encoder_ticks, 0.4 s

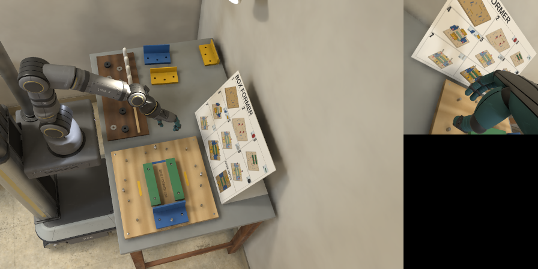R joints 14 -7 5 125 -22 26 32, 453 -84 135, 2 -3 -100, 91 -42 3, 38, tips 13 14 104, 19 64 105, 5 65 105. Torso joints 432. Base. Camera 285 -765 1375, 20 44 -88, 96 -26 9
2212,1968,2105,3474,1792,2343,2416,38,13,14,104,19,64,105,5,65,105,432,0,0,2048

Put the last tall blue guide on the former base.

2042,2012,2104,3429,2084,2320,1998,38,13,14,104,19,64,105,5,65,105,432,0,0,2048
